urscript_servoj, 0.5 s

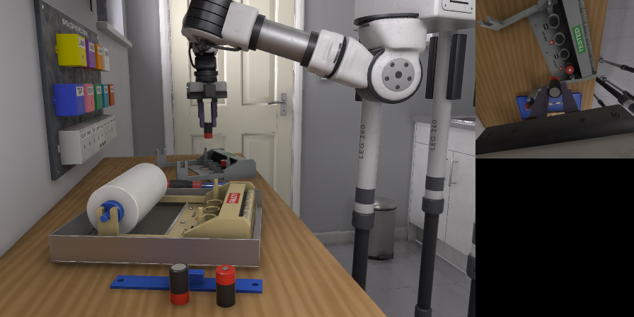R joints 24 109 94 93 71 86 -16, 406 -508 165, -1 1 -100, -99 17 1, 24. Torso joints 673. Base. Camera 861 565 278, -45 -87 -19, -89 46 -1
servoj([0.4254, 1.8975, 1.6378, 1.6262, 1.2327, 1.4958, -0.2877])
rq_move(199)
set_torso([0.673])
set_base([0.000, 0.000, 0.0000])

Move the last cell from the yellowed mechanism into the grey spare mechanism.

servoj([0.7934, 1.8249, 1.7339, 1.1774, 1.2733, 1.5235, -0.3219])
rq_move(213)
